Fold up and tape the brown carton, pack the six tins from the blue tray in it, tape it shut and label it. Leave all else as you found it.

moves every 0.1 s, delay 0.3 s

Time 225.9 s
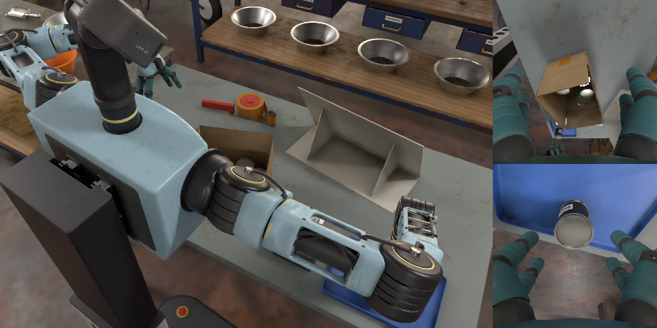C547 R585734371497599485599500483081t519451631i519548631m481548631r481452631e556641321 L433690495518598489550500587112t519566631i519434631m481434631r481567631e352640472

R500530501t500506500i500496500
R500528501500500500500t500506500i500495500m500495500r500505500
R499521500t500506500i500495500m500495500r500505500
R499514499t500505500m500495500r500505500
Rt500505500i500495500m500495500r500505500e502500504
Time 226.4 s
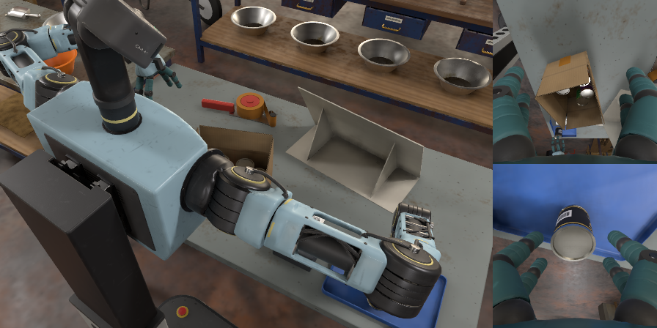C547 R586742372497599484599501483071t519458631i519545631m481544631r481456631e557644324 L433690495518598489550500587112t519566631i519434631m481434631r481567631e352640472

R499502499t500505500i500495500m500495500r500505500
Rt500505500i500495500m500495500r500505500
Rt500505500i500495500m500495500r500505500
Rt500505500i500495500m500495500r500505500
Rt500505500i500495500m500495500r500505500
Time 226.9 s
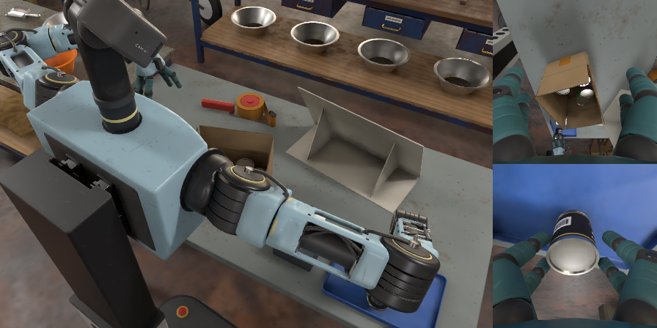C547 R586747371497599484599500483056t519466631i519538631m481537631r481463631e558646327 L433690495518598489550500587112t519566631i519434631m481434631r481567631e352640472

Rt500505500i500495500m500495500r500505500
Rt500499500i500495500m500500499r500501500
Ri500495500r500499500
Rt500505499i500494499m500493499r500507499
Rt500516496i500480495m500478495r500523494
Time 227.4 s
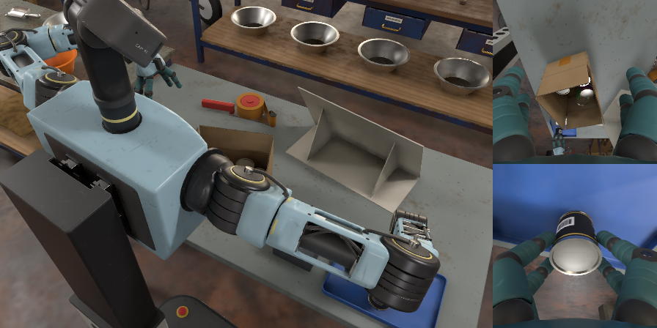C547 R586747371497599484599500483044t519471631i519532631m481533631r481468631e558646327 L433690495518598489550500587112t519566631i519434631m481434631r481567631e352640472

Rt500525492i500468488m500465489r500536487
Rt500525490i500464484m500462485r500538484
R499498500t500524491i500463484m500462485
R499493500t499523492r500536485
R499485500m500462485
